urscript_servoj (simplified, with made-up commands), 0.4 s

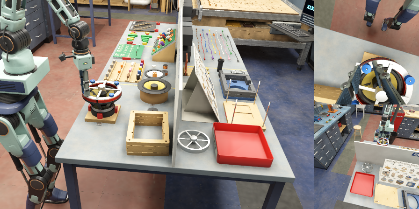R joints 11 11 -2 132 1 37 135, 362 -77 171, 1 0 -100, -52 86 0, 33. Torso joints 437. Base. Camera 739 -1230 831, -3 85 -53, 100 6 4
servoj([0.1956, 0.1863, -0.0382, 2.3053, 0.0169, 0.6439, 2.3525])
rq_move(194)
set_torso([0.437])
set_base([0.000, 0.000, 0.0000])

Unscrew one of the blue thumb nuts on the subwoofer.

servoj([0.1347, 0.1876, -0.1016, 2.3068, 0.0336, 0.6407, 2.7307])
